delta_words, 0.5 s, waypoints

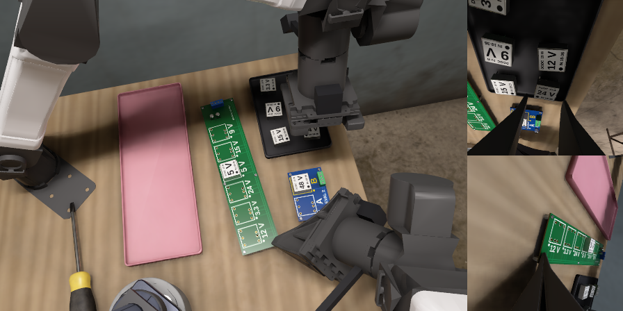R 16 543 112, -61 62 49, -53 -78 34, 0. L 71 520 287, 2 93 -37, 100 0 8, 38. Camera 562, -8 91 41, 100 9 0

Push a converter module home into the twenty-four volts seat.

R right 0 L left 1 down 13 near 1 tipaway 0
